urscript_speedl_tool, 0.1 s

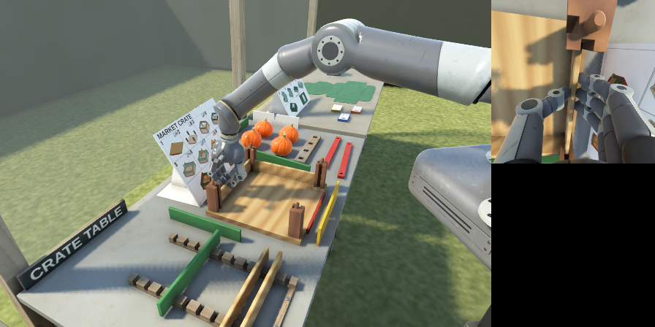R -77 602 899, -7 100 5, -91 -9 40, 6, tips 0 -16 176, 30 15 178, 0 14 178, -30 12 178. Base. Camera 677, -1 51 86, 100 2 0

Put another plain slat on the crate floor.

speedl(in_tool([0.037, 0.013, -0.226, 0.00, 0.00, 0.00]), a=5)
rq_move(237)
set_thumb([0.000, -0.017, 0.003])
set_index([0.000, 0.016, 0.003])
set_middle([0.000, 0.016, 0.002])
set_ring([0.000, 0.017, 0.002])
set_base([0.000, 0.000, 0.00])
